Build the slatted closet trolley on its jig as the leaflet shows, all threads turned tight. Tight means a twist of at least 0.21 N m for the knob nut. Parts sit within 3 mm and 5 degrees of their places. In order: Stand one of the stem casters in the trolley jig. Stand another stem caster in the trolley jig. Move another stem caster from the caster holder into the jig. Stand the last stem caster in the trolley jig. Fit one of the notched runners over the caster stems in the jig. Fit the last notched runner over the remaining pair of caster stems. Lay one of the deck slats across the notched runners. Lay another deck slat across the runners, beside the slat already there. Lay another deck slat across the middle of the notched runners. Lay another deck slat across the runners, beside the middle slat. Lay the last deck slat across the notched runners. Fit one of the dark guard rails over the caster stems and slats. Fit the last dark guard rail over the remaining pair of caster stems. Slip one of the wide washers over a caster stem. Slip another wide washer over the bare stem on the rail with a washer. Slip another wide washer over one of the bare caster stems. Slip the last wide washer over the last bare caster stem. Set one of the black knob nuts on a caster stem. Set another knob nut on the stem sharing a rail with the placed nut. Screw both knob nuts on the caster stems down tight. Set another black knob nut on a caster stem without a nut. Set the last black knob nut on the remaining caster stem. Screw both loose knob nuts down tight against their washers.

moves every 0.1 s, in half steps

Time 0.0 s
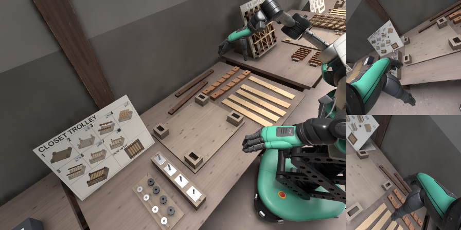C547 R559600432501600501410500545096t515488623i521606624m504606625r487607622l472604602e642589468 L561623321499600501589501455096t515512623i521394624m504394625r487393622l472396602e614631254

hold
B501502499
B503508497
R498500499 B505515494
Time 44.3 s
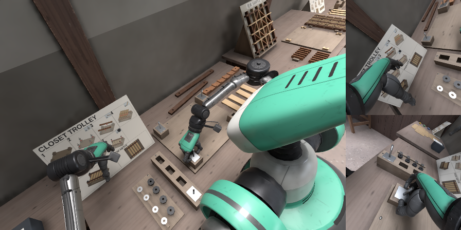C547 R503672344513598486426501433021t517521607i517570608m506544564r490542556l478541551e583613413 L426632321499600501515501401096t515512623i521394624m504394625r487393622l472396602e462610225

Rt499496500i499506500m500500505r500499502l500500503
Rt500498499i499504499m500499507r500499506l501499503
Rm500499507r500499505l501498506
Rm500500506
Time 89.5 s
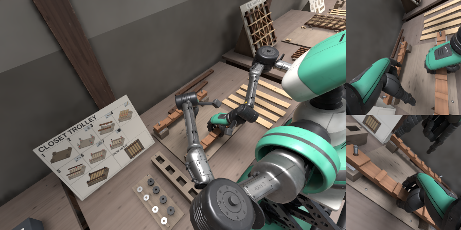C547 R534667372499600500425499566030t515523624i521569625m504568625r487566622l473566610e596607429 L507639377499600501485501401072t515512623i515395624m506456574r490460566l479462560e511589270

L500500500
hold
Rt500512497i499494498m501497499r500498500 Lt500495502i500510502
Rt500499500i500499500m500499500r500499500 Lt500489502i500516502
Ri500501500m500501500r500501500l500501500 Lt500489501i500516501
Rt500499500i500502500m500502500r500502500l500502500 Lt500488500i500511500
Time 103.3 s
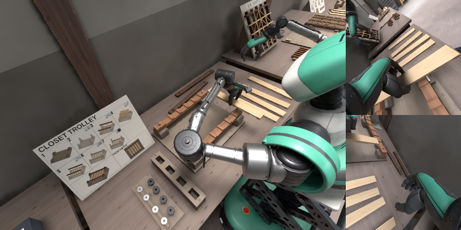C547 R602633480498600501402498520049t515515624i521579625m504579625r487580621l473581610e695614438 L559649407497600499426497433022t515479624i515428625m506455563r490457556l478458551e499621325

L398502460495500504500e483504426
L398506460495498504500e486502428
L398508460495498504500
L397508462495498504500
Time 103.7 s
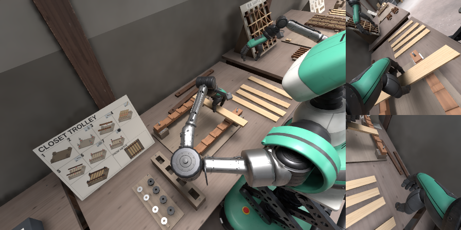C547 R602633480498600501402498520049t515515624i521579625m504579625r487580621l473581610e695614438 L537650398495600497427494432022t515479624i515428625m506455563r490457556l478458551e497622310

L397508462497498505500
L398508460497498505500
L400508459495498504500
L404510462495500504500e503494462
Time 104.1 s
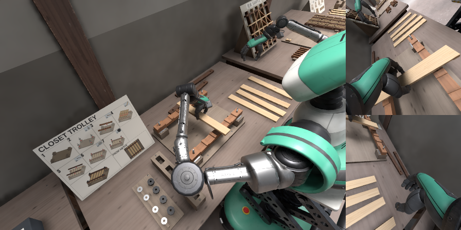C547 R602633480498600501402498520049t515515624i521579625m504579625r487580621l473581610e695614438 L518652390492600494428491431022t515479624i515428625m506455563r490457556l478458551e497622298

L411514466497500505500e503494469
L435522476498498503500e502500478
L465532485
L485522493499500502500
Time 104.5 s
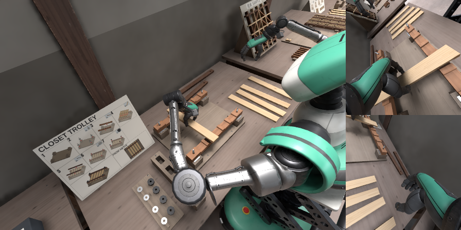C547 R602633480498600501402498520049t515515624i521579625m504579625r487580621l473581610e695614438 L504657384491599493429488431022t515479624i515428625m506455563r490457556l478458551e497622293

L496508500
L502502501
hold
hold
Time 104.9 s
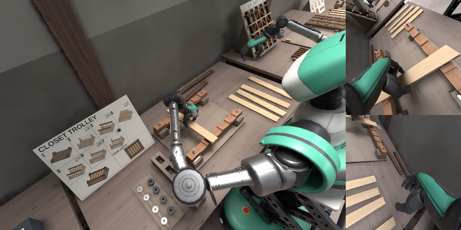C547 R602633480498600501402498520049t515515624i521579625m504579625r487580621l473581610e695614438 L503658384490599493429488431022t515479624i515428625m506455563r490457556l478458551e497623292

L500500500
hold
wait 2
L502502501498502499500
L503504502498504499500
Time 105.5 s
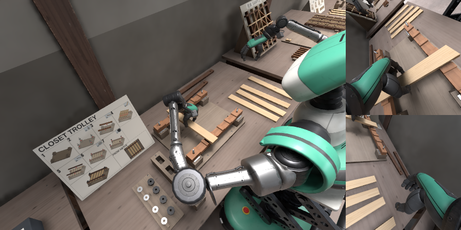C547 R602633480498600501402498520049t515515624i521579625m504579625r487580621l473581610e695614438 L504659384490599492428488432022t515479624i515428625m506455563r490457556l478458551e497623293

L502508501
L501508498
L501508498
L502508501
